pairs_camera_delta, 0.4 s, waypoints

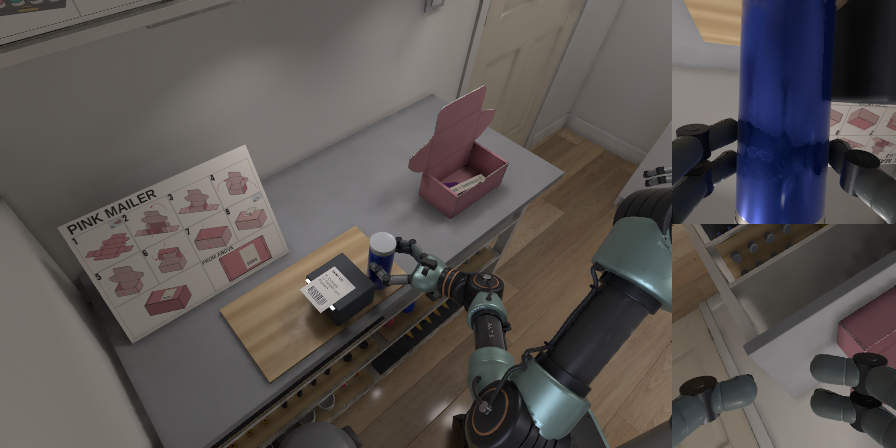R 807 -112 1122, -62 14 77, -78 0 -62, 30, tips 0 -24 130, 12 23 130, -12 23 131. L 110 75 984, -77 -28 58, -61 60 -52, 53, tips 0 35 146, 12 -36 147, -12 -36 147. Base. Camera 913, 0 -65 -76

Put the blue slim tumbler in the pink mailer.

R: position x=+0 y=+0 z=+0 rotation rx=-0.1 ry=+0.0 rz=+0.0 grip=+1 thumb thumb_x=+0 thumb_y=+0 thumb_z=+0 index index_x=+0 index_y=+0 index_z=+0 middle middle_x=+0 middle_y=-1 middle_z=-2 | L: position x=+0 y=-2 z=-3 grip=-17 thumb thumb_x=+0 thumb_y=-26 thumb_z=-8 index index_x=+0 index_y=+21 index_z=-5 middle middle_x=+0 middle_y=+21 middle_z=-5 | base forward=+0 left=+0 turn_left=+0.0
